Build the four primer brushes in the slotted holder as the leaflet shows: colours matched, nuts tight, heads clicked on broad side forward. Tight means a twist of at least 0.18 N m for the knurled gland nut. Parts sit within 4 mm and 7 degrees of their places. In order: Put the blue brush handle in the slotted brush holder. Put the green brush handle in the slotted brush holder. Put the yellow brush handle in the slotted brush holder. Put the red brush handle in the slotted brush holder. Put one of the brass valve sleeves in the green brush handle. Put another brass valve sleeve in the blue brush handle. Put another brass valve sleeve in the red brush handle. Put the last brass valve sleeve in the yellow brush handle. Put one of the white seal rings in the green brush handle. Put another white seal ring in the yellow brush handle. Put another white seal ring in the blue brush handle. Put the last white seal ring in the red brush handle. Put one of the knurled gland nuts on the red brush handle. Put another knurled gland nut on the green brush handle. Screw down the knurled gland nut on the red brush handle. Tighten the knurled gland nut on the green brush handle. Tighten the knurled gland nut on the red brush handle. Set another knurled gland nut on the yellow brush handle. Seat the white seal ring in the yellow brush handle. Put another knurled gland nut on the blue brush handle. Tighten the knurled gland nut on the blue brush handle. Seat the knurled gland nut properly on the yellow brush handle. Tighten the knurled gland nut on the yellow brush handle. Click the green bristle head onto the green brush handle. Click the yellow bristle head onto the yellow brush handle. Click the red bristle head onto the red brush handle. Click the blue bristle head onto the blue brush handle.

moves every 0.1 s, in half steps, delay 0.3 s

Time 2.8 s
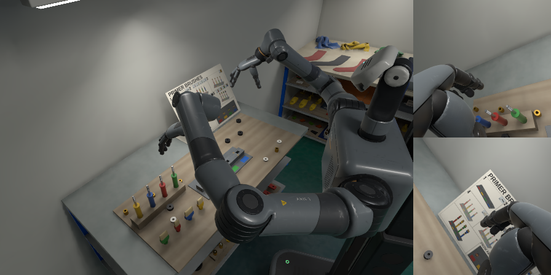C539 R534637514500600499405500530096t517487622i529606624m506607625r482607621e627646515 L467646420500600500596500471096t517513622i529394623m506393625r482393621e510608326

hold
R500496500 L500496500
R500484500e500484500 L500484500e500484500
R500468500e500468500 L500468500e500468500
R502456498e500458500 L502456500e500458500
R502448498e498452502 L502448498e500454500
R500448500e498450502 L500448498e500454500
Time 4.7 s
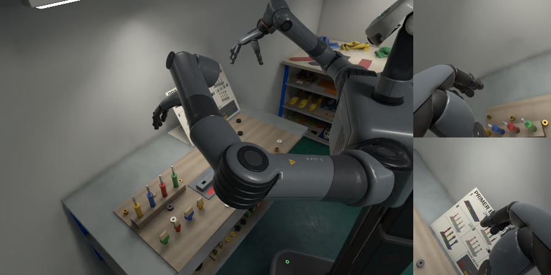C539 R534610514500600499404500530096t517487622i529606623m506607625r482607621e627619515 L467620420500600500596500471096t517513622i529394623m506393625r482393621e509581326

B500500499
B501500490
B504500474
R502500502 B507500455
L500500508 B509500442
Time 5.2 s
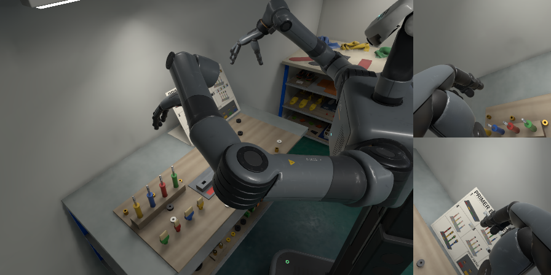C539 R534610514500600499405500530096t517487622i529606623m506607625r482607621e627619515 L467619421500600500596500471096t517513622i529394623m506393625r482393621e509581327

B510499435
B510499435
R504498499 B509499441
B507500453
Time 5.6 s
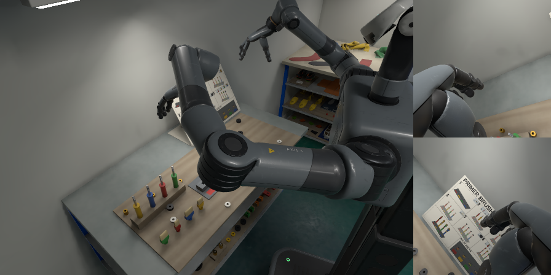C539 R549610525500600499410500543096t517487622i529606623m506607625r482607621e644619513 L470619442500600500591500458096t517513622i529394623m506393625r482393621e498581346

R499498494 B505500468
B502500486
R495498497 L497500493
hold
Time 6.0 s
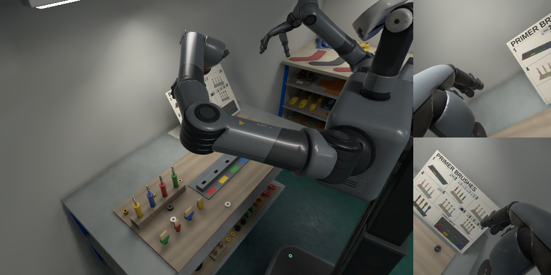C539 R569610536500600499417500556096t517487622i529606623m506607625r482607621e658619509 L478619466500600500583500445096t517513622i529394623m506393625r482393621e491581363

hold
hold
hold
hold
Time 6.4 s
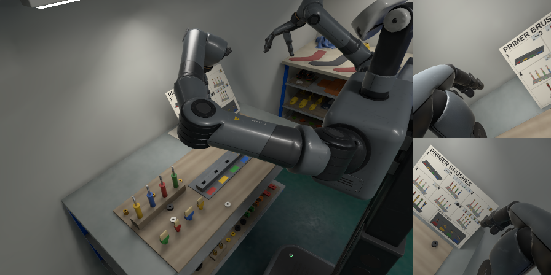C539 R572610536500600499419500558096t517487622i529606623m506607625r482607621e660619508 L479619468500600500582500443096t517513622i529394623m506393625r482393621e490581365

hold
hold
hold
L504502501502500498500
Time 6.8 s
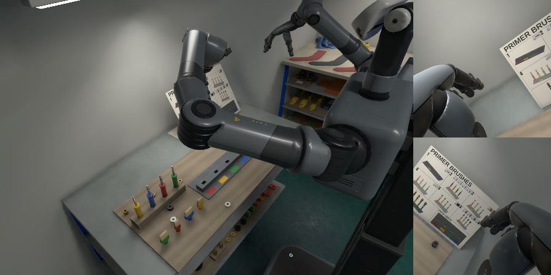C539 R572610537500600499419500558096t517487622i529606623m506607625r482607621e660619508 L479619468500600500582500443096t517513622i529394623m506393625r482393621e490581365

L513506509505500493500
L525510517511500484500
L538512526519498475500e496516499
L553514533527496465500e495522497
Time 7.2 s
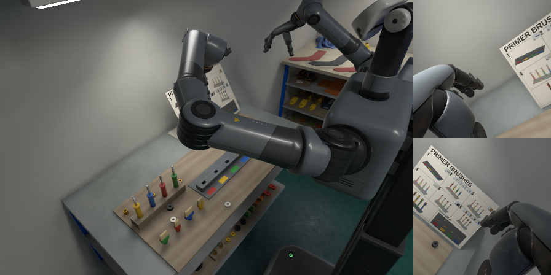C539 R572610536500600499419500558096t517487622i529606623m506607625r482607621e660619508 L480620468501600502582500443096t517513622i529394623m506393625r482393621e490582365

L566510539532494453500e493530495
L575504541536492442500e492538490
L583490545540486430500e492542488
L581472545543480419500e493550486
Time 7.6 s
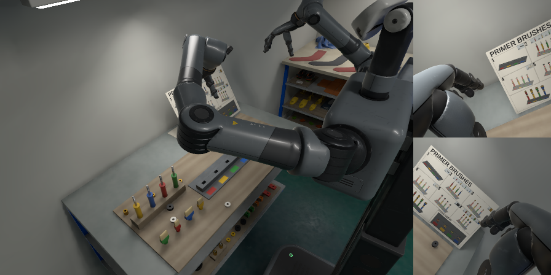C539 R572610537500600499419500558096t517487622i529606623m506607625r482607621e660619508 L490622475522596518582491444096t517513622i529394623m506393625r482393621e489587365

L575452541545476407500e493556482
L558428536546470393500e496562481
L528404526544464380500e498568479
L487386514540460367500e501568474
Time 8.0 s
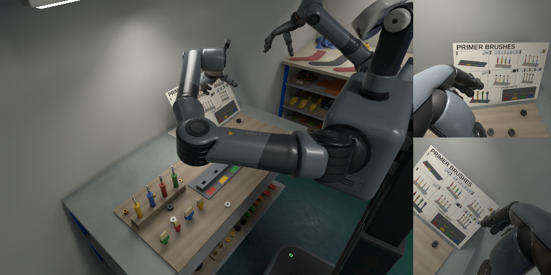C539 R572610537500600499419500558096t517487622i529606623m506607625r482607621e660619508 L507619485558569544578469446096t517513622i529394623m506393625r482393621e487594363

L441380499539458355500e504566468
L392392481536456346500e509570467
L347420462536456340500e512570460
L314460443537454334500
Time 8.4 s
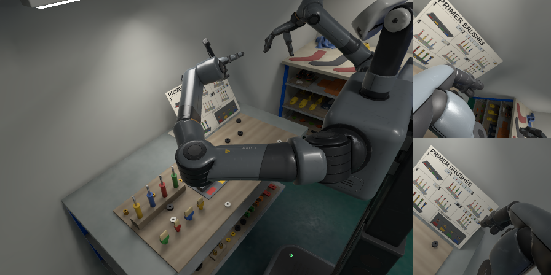C539 R572610537500600499419500558096t517487622i529606623m506607625r482607621e660619508 L512593492563478574538426445096t517513622i529394623m506393625r482393621e487610357

L297512425535454334500
L296562409537454334500
L311610393538452338500e529564457
L340650383537448344500e531556455
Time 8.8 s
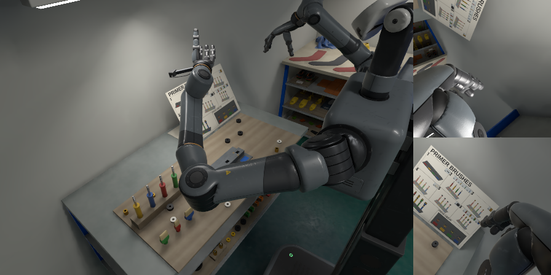C539 R572610537500600499419500558096t517487622i529606623m506607625r482607621e660619508 L474577482472431567470440426096t517513622i529394623m506393625r482393621e490624349

L374674375535444352500e533550456
L411682372533442362500e533544458
L444672373531442376500e531534457
L471648380526442391500e526522460
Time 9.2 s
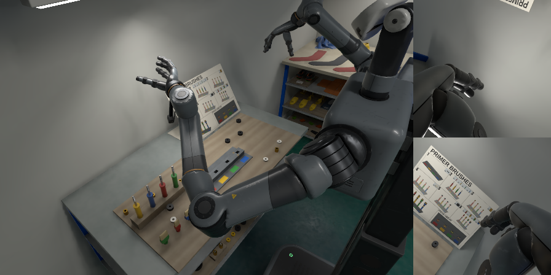C539 R572610537500600499419500558096t517487622i529606623m506607625r482607621e660619508 L434606457405499530470509405096t517513622i529394623m506393625r482393621e497635339

L490622388521446404500e523514464
L504600399518450418500e521508465
L514580411514456429500e516504469
L519562424512462439500e514500472
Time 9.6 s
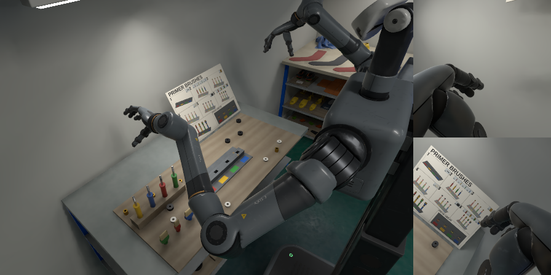C539 R572610536500600499419500558096t517487622i529606623m506607625r482607621e660619508 L424643430432574502532532411096t517513622i529394623m506393625r482393621e503641330

L522548439508468449500e512500478
L522536451506474458500e509498484
L520526463504480468500e507498485
L515516474502486478500
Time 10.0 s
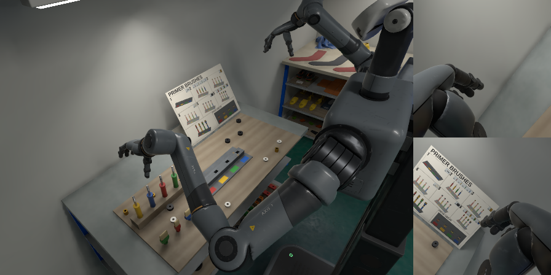C539 R572610536500600499419500558096t517487622i529606623m506607625r482607621e660619508 L429660411477597498570515430096t517513622i529394623m506393625r482393621e507642324

L509510484501490486500
hold
hold
hold
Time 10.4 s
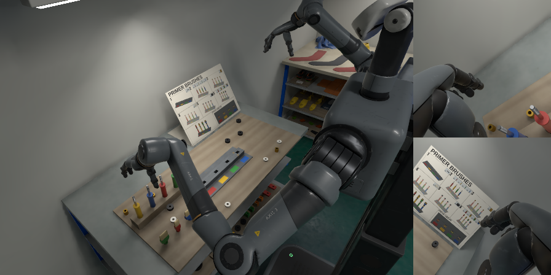C539 R572610536500600499419500558096t517487622i529606623m506607625r482607621e660619508 L434666405497600500580502440096t517513622i529394623m506393625r482393621e508642321

hold
Lr500503501
Lr502523499
Lr505557482
Lr505561457
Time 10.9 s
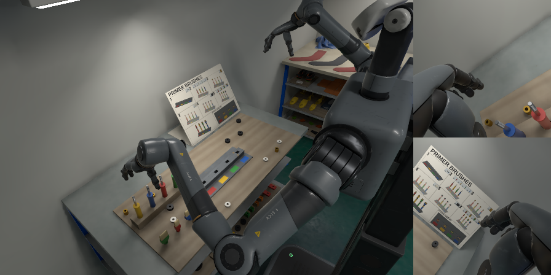C539 R572610536500600499419500558096t517487622i529606623m506607625r482607621e660619508 L434666404500600500581500442096t517513622i529394623m506393625r482393621e508642321

Lr503541448
hold
hold
Lr500500495
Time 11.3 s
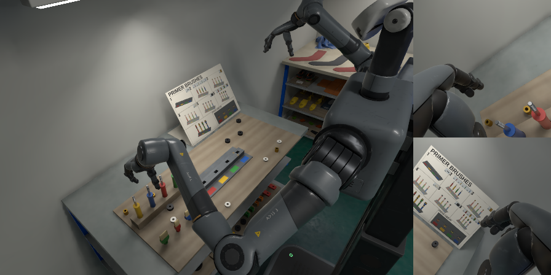C539 R572610536500600499419500558096t517487622i529606623m506607625r482607621e660619508 L434666404500600500581500442096t517513622i529394623m506393625r487458584e508642321

L500500500500502500500t500496501i500503501m500504500
L502500500500508500500t500491502i499509501m500510500
L502498502500512500500t500489501i499511501m500512500
L500498502500514500500t500488501i499512500m500512500
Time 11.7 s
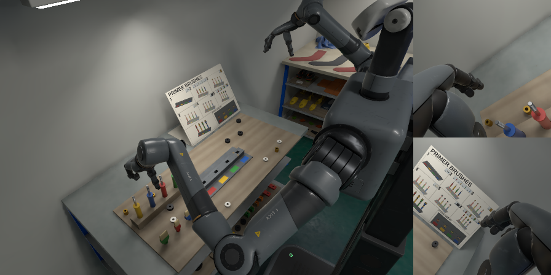C539 R572610536500600499419500558096t517487622i529606623m506607625r482607621e660619508 L434666404500600500581500441096t517513622i529394623m506393625r487460568e508642321

L500498502500514500500t500488500i499511500m500512500
L502500502500514500500t500488500i499512500m500512500
L502500502500514500500t500488500i499512500m500512500
L502498502500514500500t500488500i499511500m500512500
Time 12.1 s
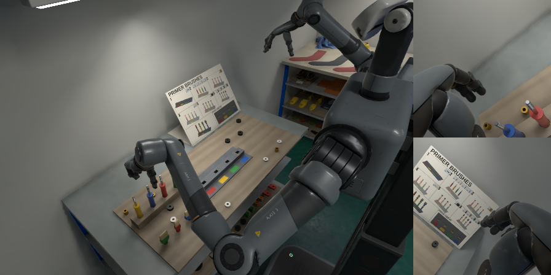C539 R572610536500600499419500558096t517487622i529606623m506607625r482607621e660619508 L434666404500600500575500433073t517498624i528409625m506408625r487460567e507641321

L500498502502516500500t500498500i500501500m500501500
L500500502502516500500t500488499i500505500m500506499r500500498
L500500500500514500500t499500500m500503500r500500499
L502498500500514500500t500497500r500500501
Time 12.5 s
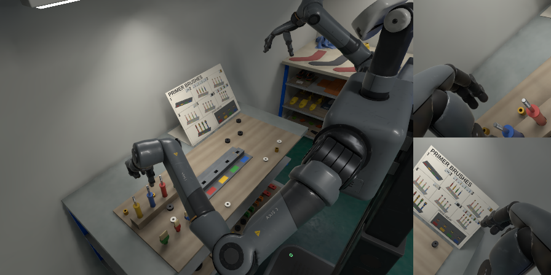C539 R572610536500600499419500558096t517487622i529606623m506607625r482607621e660619508 L434666405500600500567500425047t517485624i526422625m506422625r487460567e507640321

L502498502500514500500t500492499i500505499m500504499r500500501
L500498502500514500500t500501500i500501500m500501500
L500500502500514500500t500501500
L502500502500514500500t500503501
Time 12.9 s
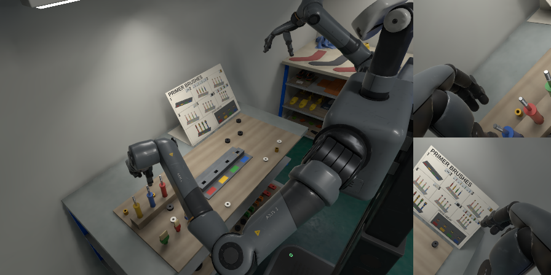C539 R572610536500600499419500558096t517487622i529606623m506607625r482607621e660619508 L435666405500600500558500419040t517481624i526425625m506425624r487460567e506639321

L502500502500512500500t500501500i500499500
hold
L500498500500502500500
hold
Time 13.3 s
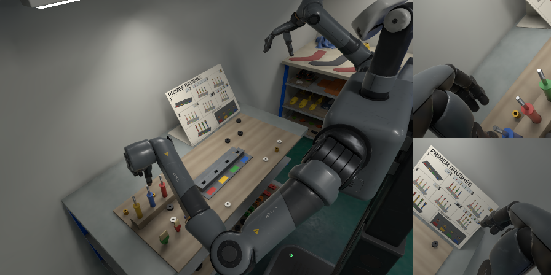C539 R572610536500600499419500558096t517487622i529606623m506607625r482607621e660619508 L435666406500600500549500413040t517482624i526425625m506425624r487460567e506638321

hold
L499528496t500496500i500504500m500504500
L497558493500500498500i500502500m500501500
L497578493t501491499i500504499m500503499r500500498
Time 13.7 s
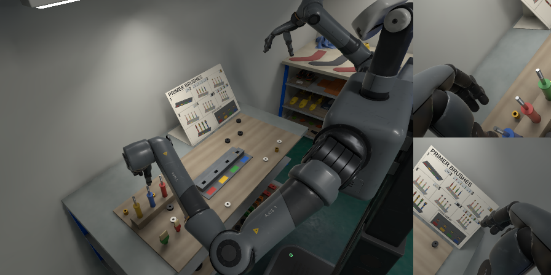C539 R572610536500600499419500558096t517487622i529606623m506607625r482607621e660619508 L435665406500600500549500413040t517482623i526425625m506425624r487460567e505638322

L499584496t500501500i500501500m500500501r500501500
L500576498t500496499i500503499m500503499r500500499
L500562500t500501501i500500501m500501501r500500501
L500542500t500497500i500504500m500505500
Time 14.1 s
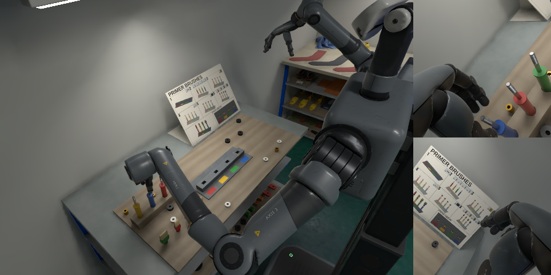C539 R572610536500600499419500558096t517487622i529606623m506607625r482607621e660619508 L434681404501600500549500413031t517476623i526429624m506428624r487460566e508643322

L502528500t500497501
L500514500t500496500i500505500m500505500
Lt500496500i500504500m500505500
L500500500t500496500i500504500m500505500
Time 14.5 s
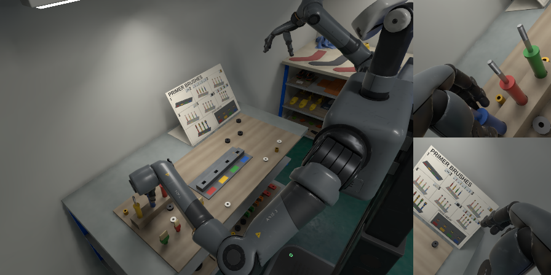C539 R572610537500600499419500558096t517487622i529606623m506607625r482607621e660619508 L434691404501600500548500413027t517475623i525432624m506432625r487460567e510646323

Lt500496500i500505500m500505500
Lt500496500i500504500m500505500
L500496500t500495500i500504500m500505500
L500486500t499500500i500505500m500500499
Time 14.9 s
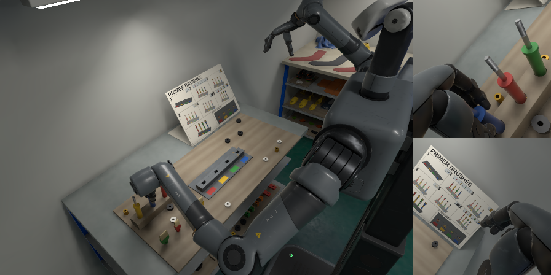C539 R572610536500600499419500558096t517487622i529606623m506607625r482607621e660619508 L434692404500600500549500413017t517470624i525436624m506437625r487460567e510646323

L500470500t500496499i500501500m500502499
L500446500t501490497i500503499m500505498r500500498
L502426498t502484495i500505498m500508497r500500497
L512410502t501488496i500505498m500506497
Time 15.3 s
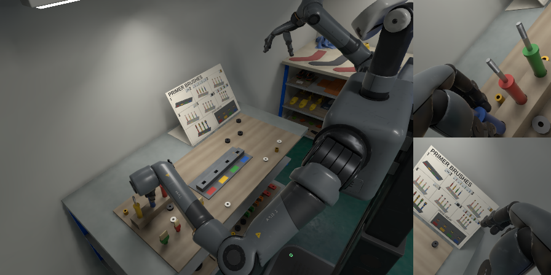C539 R572610536500600499419500558096t517487622i529606623m506607625r482607621e660619508 L434689405500600500549500413015t516471624i525440625m506439625r487460567e510646323

L524404505t501488496i500505498m500507497r500500497
L545410511t501487496i500506498m500508497r500500497
L564424517t501485496i499507498
L583448525r500500497
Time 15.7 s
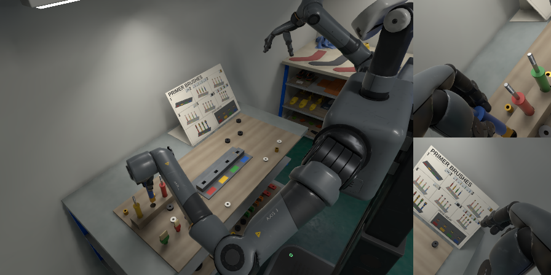C539 R572610536500600499419500558096t517487622i529606623m506607625r482607621e660619508 L437670405500600500549500413012t517468623i525439624m506439625r487460563e508640320

L594470531
L597488537m500509496r500500497
L598502542
L597512548
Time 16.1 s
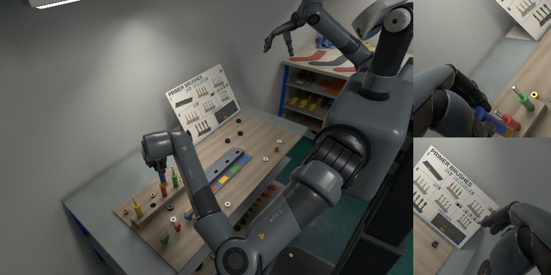C539 R572610536500600499419500558096t517487622i529606623m506607625r482607621e660619508 L454658410500600500549500413012t517468624i525440625m506439625r487460560e509638316

L592518551t502485495r500499499
L589520554
L586522560
L581526565r500499499
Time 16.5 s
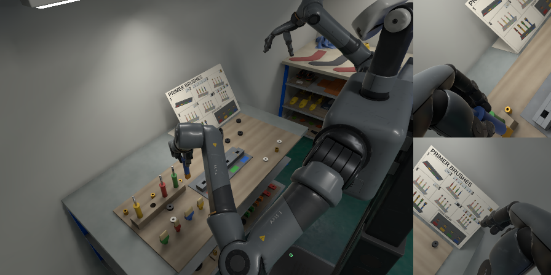C539 R572610536500600499419500558096t517487622i529606623m506607625r482607621e660619508 L472660419500600500549500413012t517468624i525440625m506439625r487460558e510641317

L578526568
L574526572
L569526575
L568526579
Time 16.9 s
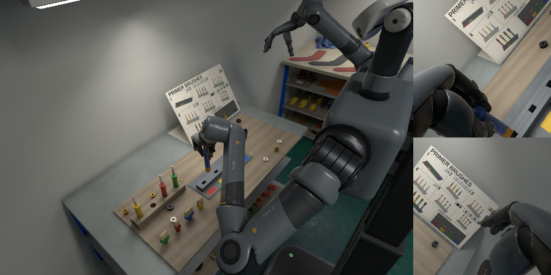C539 R572610536500600499419500558096t517487622i529606623m506607625r482607621e660619508 L490665433500600500549500413012t517468623i525440625m506439625r487458557e509647325

L566528580
L561528581
L559526583
L556526587
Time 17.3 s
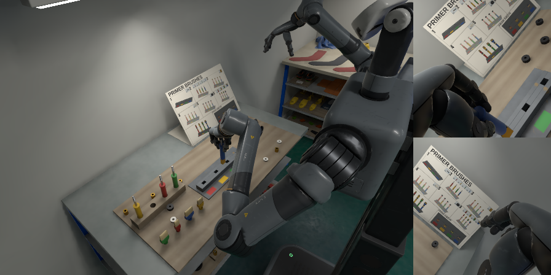C539 R572610536500600499419500558096t517487622i529606623m506607625r482607621e660619508 L505671450500600500549500413012t517468623i525440625m506439625r487458557e508653341

L553526584
L541522569
L530516553e508496551
L515508527e503494527
